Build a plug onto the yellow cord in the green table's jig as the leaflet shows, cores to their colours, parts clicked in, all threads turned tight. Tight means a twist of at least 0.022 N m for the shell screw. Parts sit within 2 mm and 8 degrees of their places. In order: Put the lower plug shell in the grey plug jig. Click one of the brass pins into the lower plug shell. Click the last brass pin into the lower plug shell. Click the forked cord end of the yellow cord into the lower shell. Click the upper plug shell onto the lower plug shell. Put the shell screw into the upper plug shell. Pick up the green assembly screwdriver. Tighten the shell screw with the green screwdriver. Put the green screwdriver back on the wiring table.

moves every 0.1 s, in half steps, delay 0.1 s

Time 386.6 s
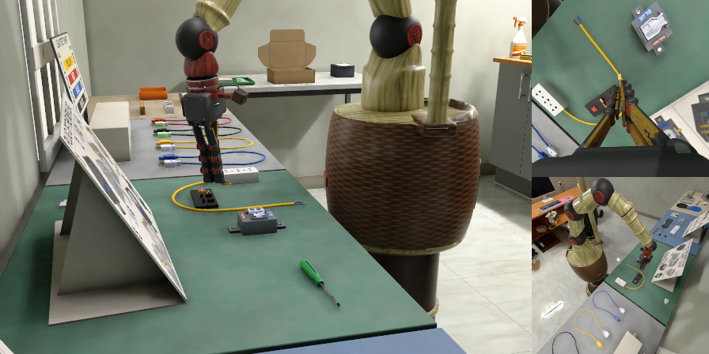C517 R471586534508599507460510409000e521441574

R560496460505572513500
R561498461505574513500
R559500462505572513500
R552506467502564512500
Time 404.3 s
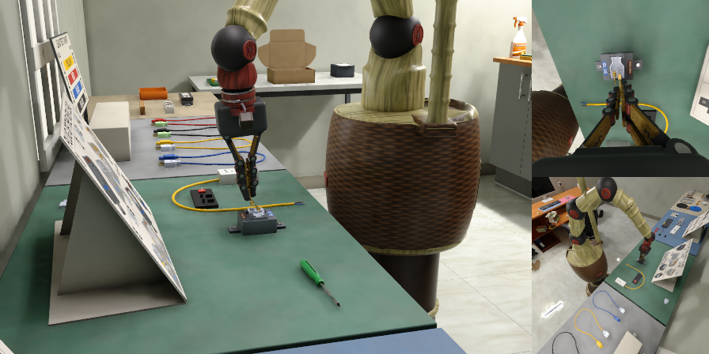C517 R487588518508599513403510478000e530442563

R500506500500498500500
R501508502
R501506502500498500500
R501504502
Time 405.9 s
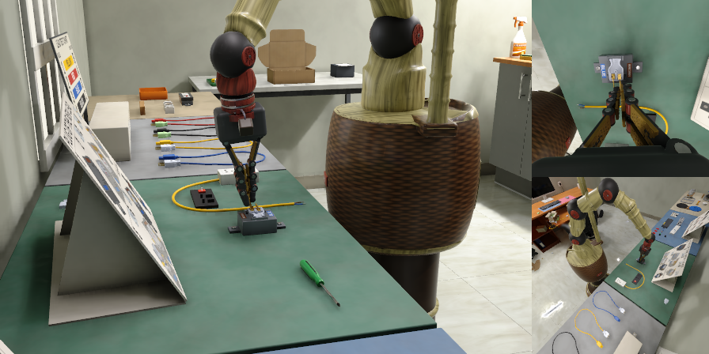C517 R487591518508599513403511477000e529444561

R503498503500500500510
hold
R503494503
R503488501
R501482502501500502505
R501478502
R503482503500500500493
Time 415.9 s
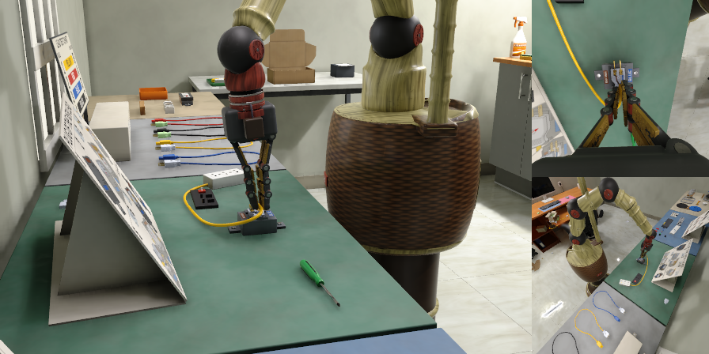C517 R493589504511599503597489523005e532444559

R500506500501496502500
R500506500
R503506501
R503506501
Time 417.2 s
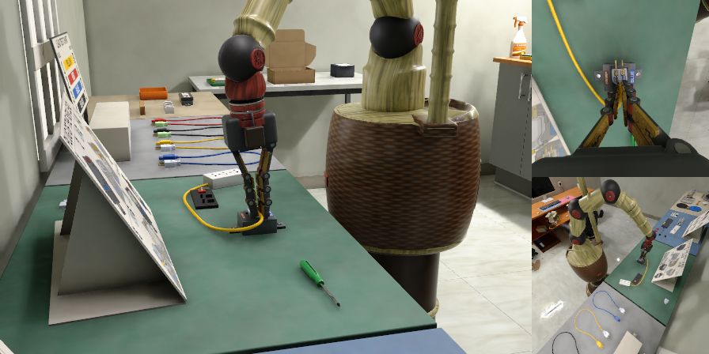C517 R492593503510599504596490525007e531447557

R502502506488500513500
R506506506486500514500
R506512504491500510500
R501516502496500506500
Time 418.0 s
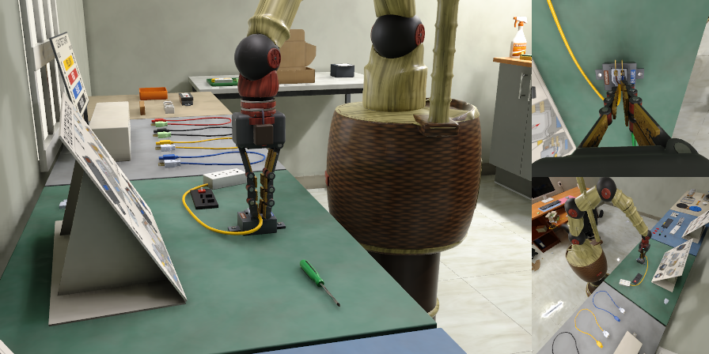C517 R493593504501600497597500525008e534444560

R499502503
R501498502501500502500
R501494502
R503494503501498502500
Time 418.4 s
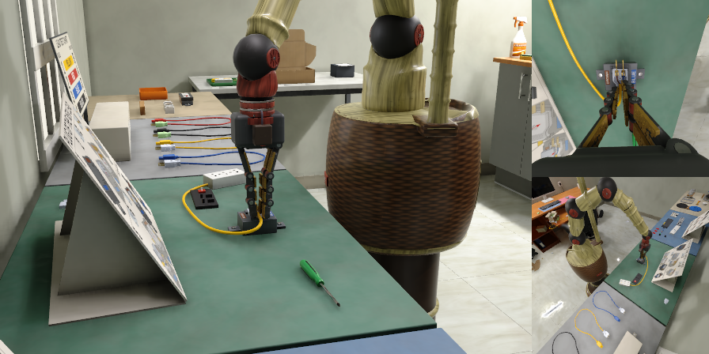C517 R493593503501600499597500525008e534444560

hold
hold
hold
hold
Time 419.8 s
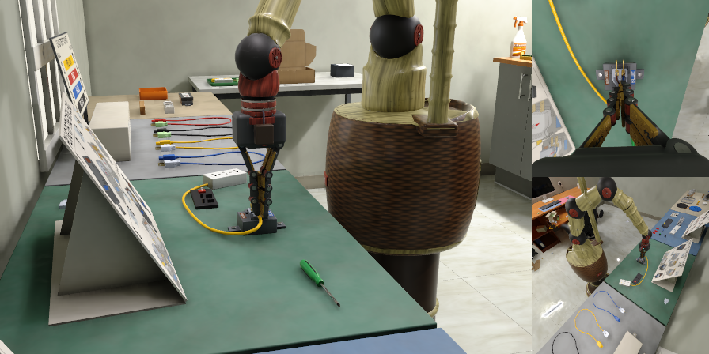C517 R493593504500600499597500526000e535443560

R501518502
hold
hold
R503512501
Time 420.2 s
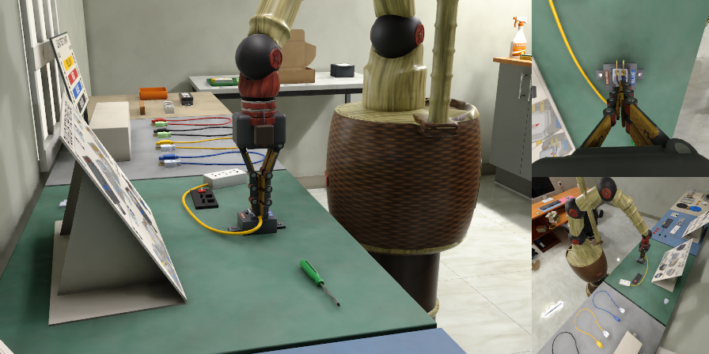C517 R493593503500600499597500526000e534444559

R503504501498500501538
R503492503
R503482503
R503474503
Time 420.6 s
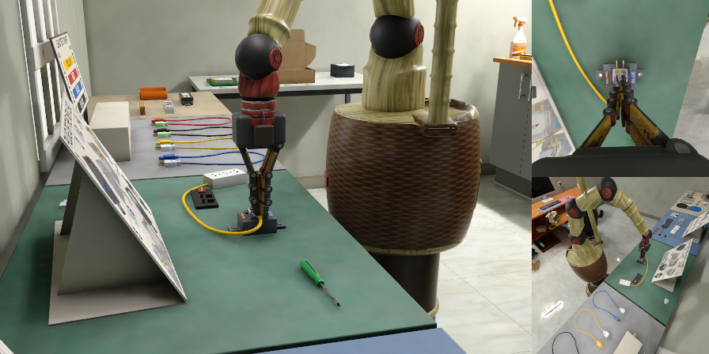C517 R493593503500600499597500526000e535444559

R503470503
R503472503
R501474502
R501480502
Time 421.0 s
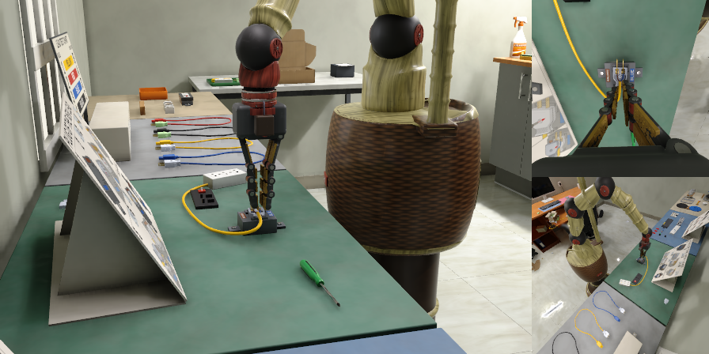C517 R493588504500600498597501526013e536441562

R501484502
hold
hold
hold
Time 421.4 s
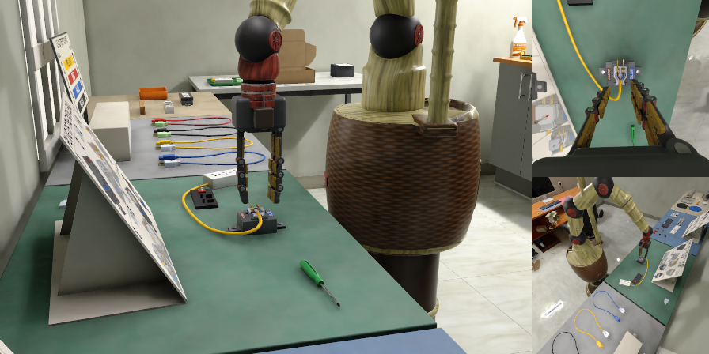C517 R493585503500600499597500526044e537439563

R491496512
R478496523
R456496539
R438496554
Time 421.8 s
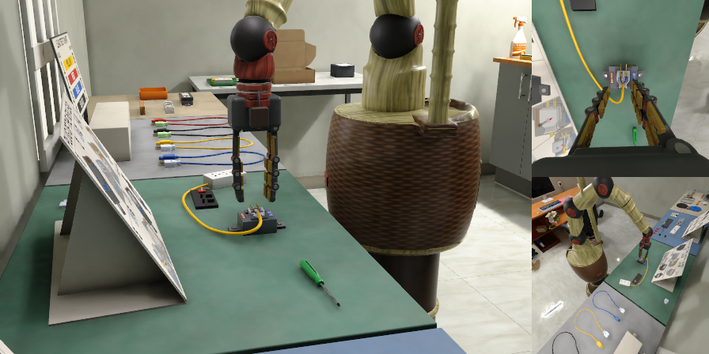C517 R490585506500600499597500526044e536439564

R420496567500502500500
R410498576
R407498580
R408498582
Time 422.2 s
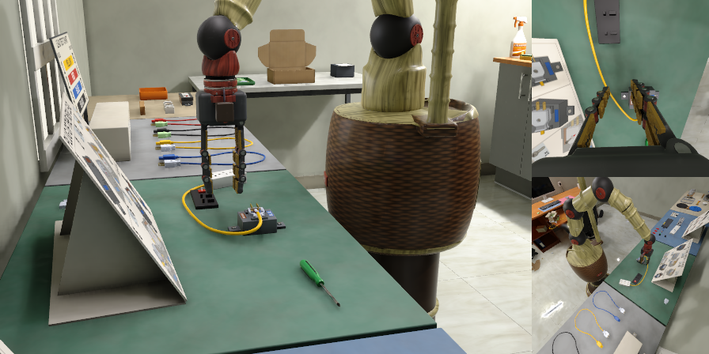C517 R472585520501600498597500525044e528440570

R405496580
R405496580
R404496581
R405496580503500501500
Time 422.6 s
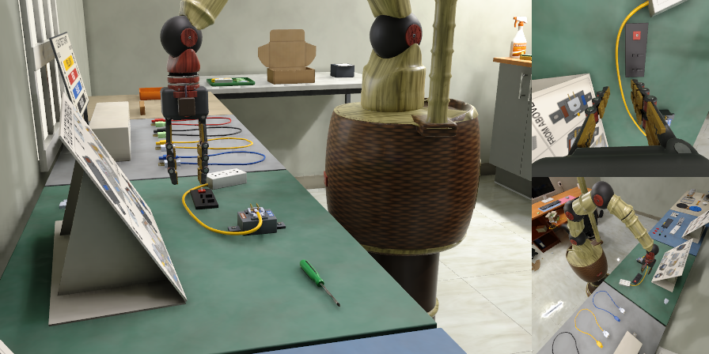C517 R453585536501600498597499525044e518442577

R403496573
R401496561503502503500
R395496539
R392498519
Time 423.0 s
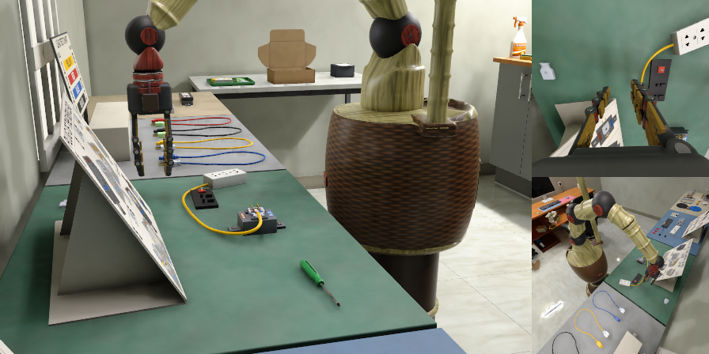C517 R429585551501600499597499524044e504449584

R387496498
R383498482
R382500474
R389508474
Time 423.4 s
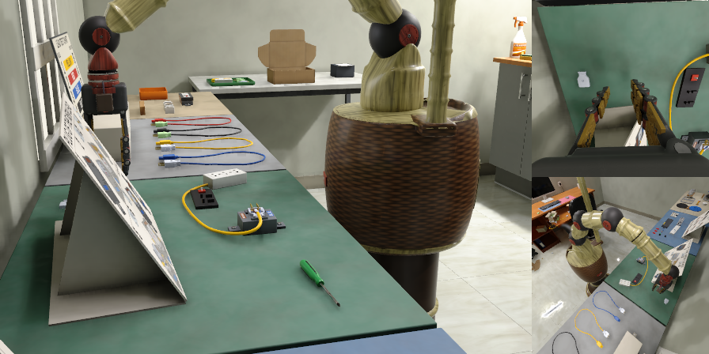C517 R408586549501600500597499525044e494460583

R403514479
R422518483
R447518487
R469516492
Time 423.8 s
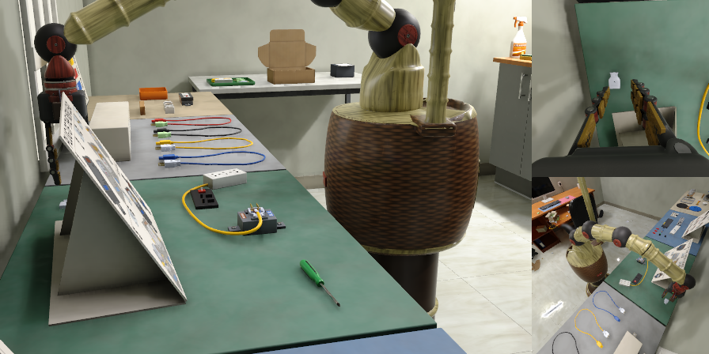C517 R388589545501600500597499524044e481479580

R489508498
hold
hold
R503496501
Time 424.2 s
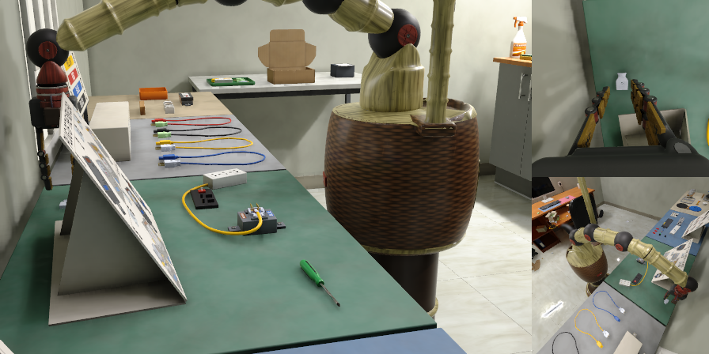C517 R385591544500600500597500524044e479486579

R503498501500502500500
hold
R503496501500500500500
hold
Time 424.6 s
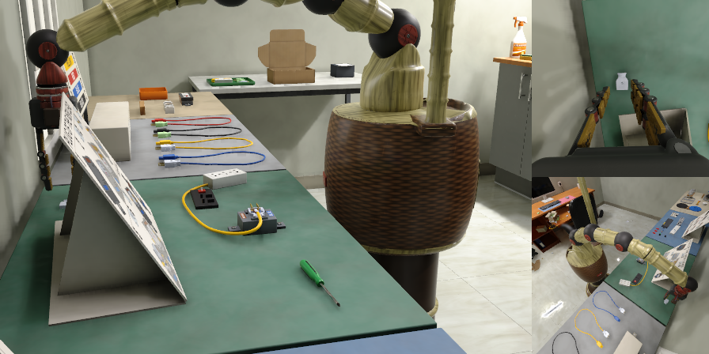C517 R385592544500600500597500524044e479486579

R505496502500500500497
R505502502
R505510502
R505522502501502502500
R508530504501504502500
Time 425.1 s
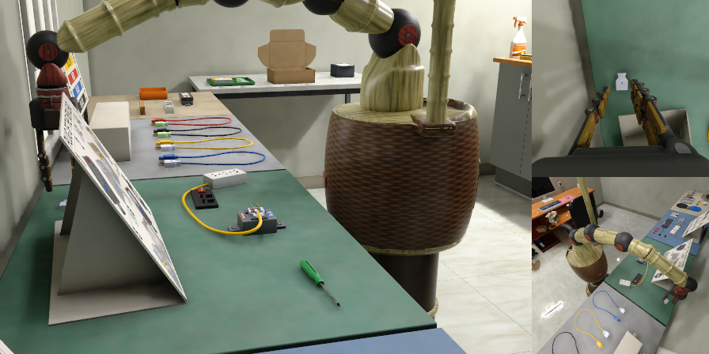C517 R385593544501600500597499524044e478487579

R508532504
R506526504
R505518502
R503512503
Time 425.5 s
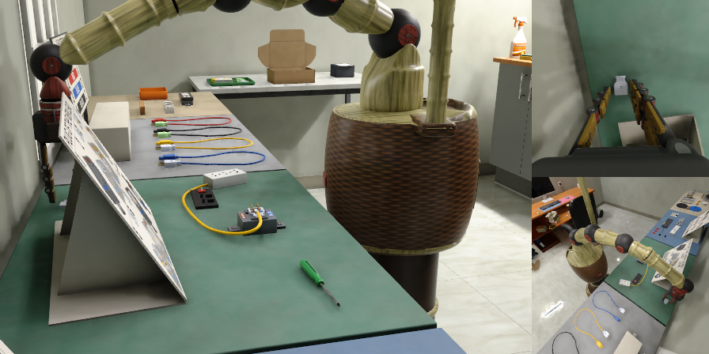C517 R386600544500600500598500522041e478490579

R503506501
R503502503
hold
hold
R503496503
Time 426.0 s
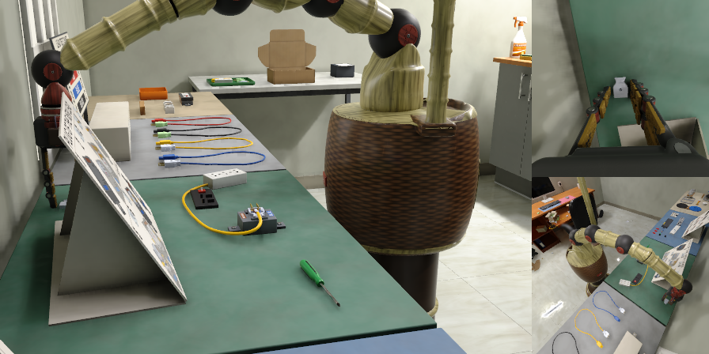C517 R386602544500600500598500522041e478491578

R503492503500502500483
hold
hold
hold
hold
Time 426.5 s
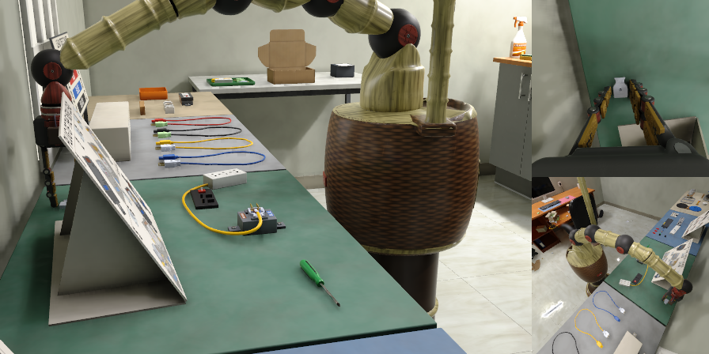C517 R386602544500600500598500521035e478491579

hold
hold
hold
R503496501498500501491
hold
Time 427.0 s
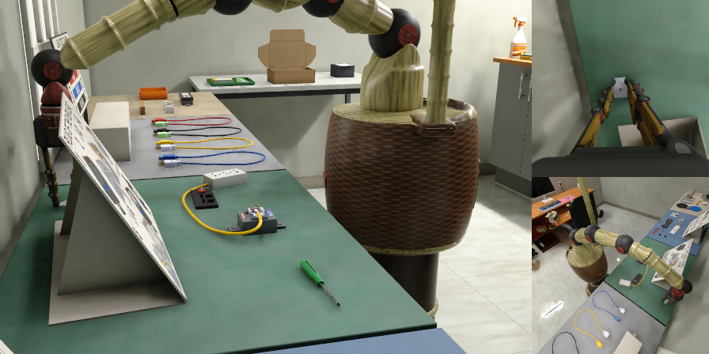C517 R386602544500600500598500521029e478491579

hold
hold
hold
hold
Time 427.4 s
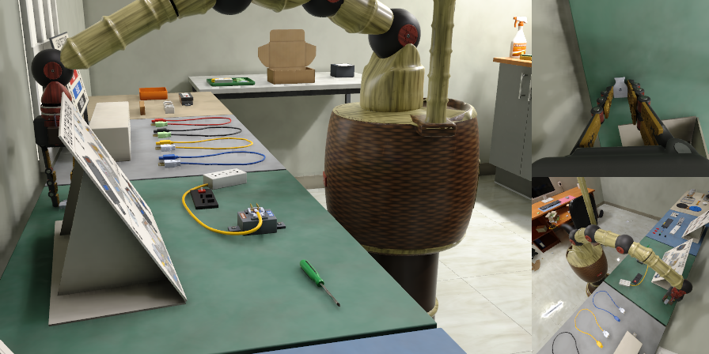C517 R386602544500600500598500521029e478491579

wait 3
R505496502
hold
R505496502
hold
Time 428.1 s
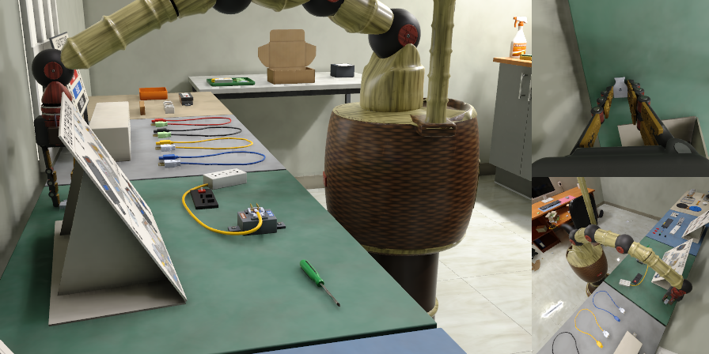C517 R386601544500600500598500521029e478490579

hold
R503490503
R508482504500502500500
R517468505500512500500
R528456507500526500500
R544440510500542500500
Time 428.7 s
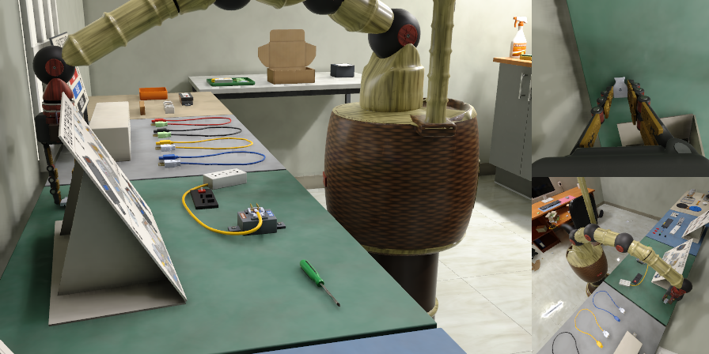C517 R387599544500600500598500518029e479487579

R560436513500556500500
R576440517499568498500
R588452522501574497500
R598468525501578497500
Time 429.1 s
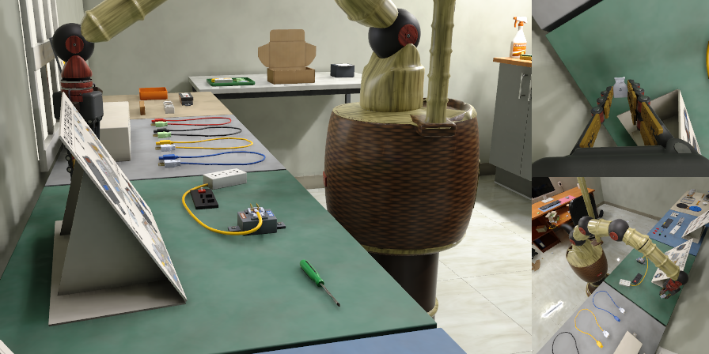C517 R399588546499600500598501480029e488469581

R602482525499578498500
R605492522499578496500
R605496516499578496500
R603498497501578496500
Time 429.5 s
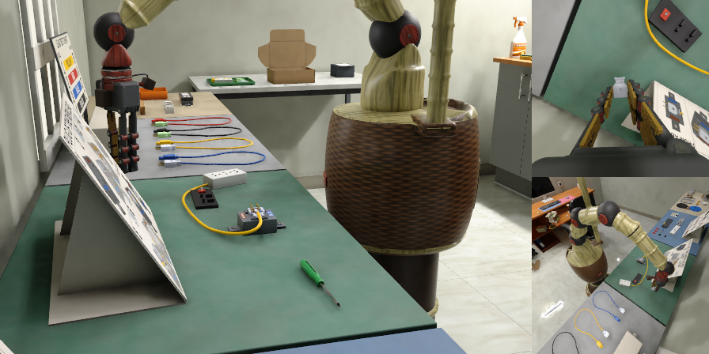C517 R419583551499600500573501431029e500453584

R601498479501578497500
R595496462499578498500
R592496448499578498500
R591496440499580498500
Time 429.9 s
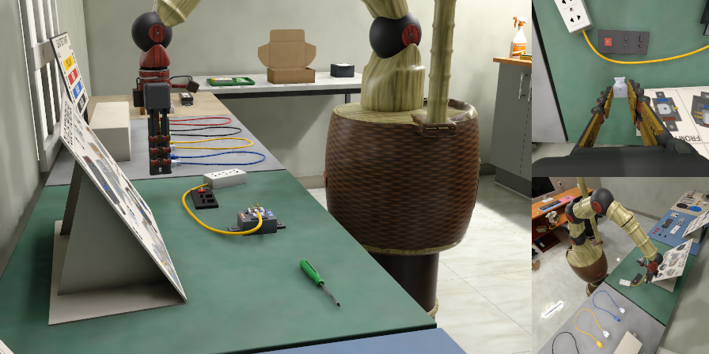C517 R440584547499600500525501403029e511444583

R591496438499580498500
R592496437497578499500
R591496438497578499500
R591496438497578499500
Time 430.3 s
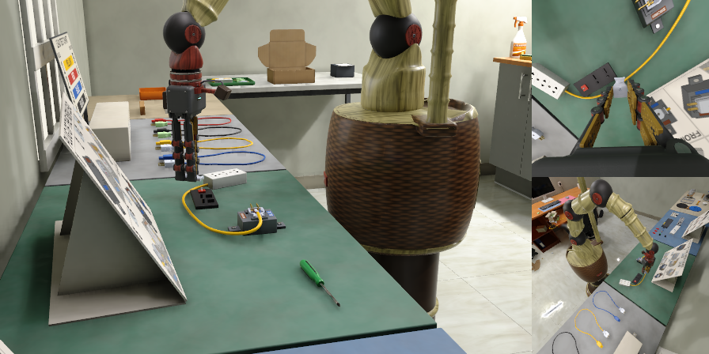C517 R458584534500600501469501405029e521440577

R591498438497578499500
R590500436497578499500
R587502439497578499500
R577506447499570498500
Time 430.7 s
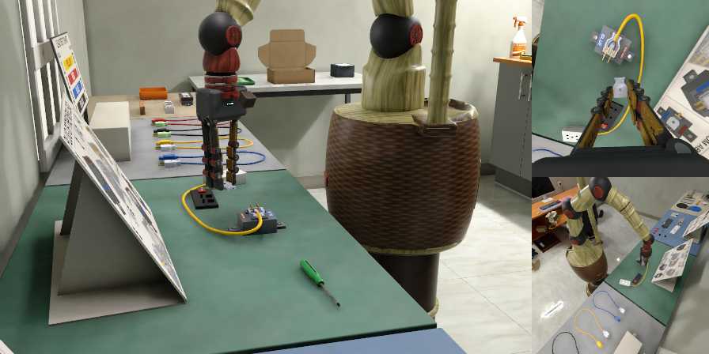C517 R477584521499600501423500436029e530438571

R566510458499560498500
R545510471497544499500
R527508482497530499500
R514504493
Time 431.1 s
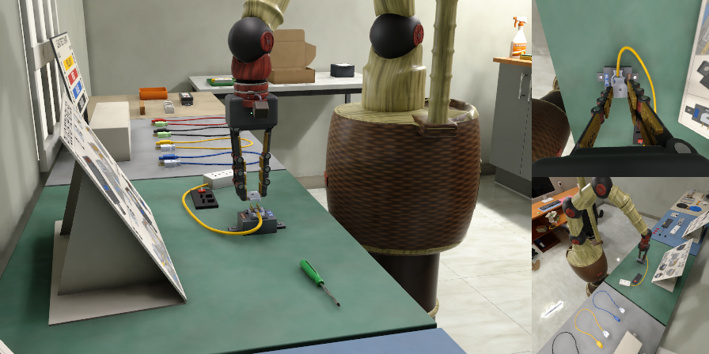C517 R490586511500600501403500474029e536439566

hold
hold
hold
R501500502
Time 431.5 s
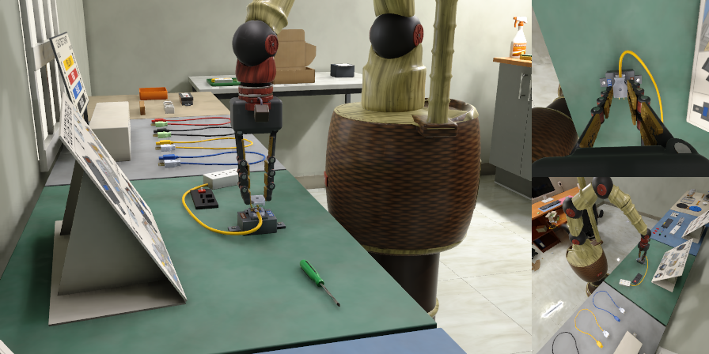C517 R492587510500600500402500480029e536439565

R501504502
R501510502500498500500
R501512502
R501510502
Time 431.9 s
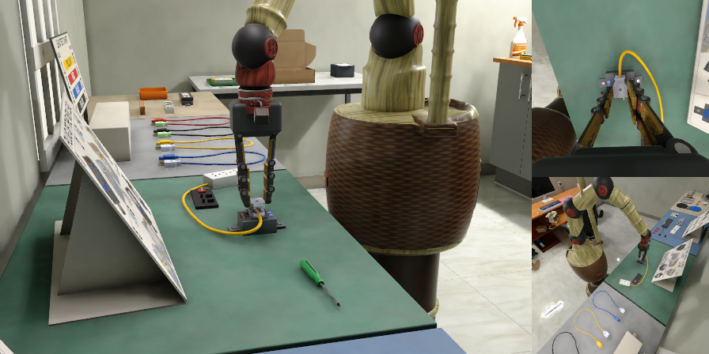C517 R491589510501600500402501479029e535440564

R501508502499498503500
R503506501
R503506503
R503506503
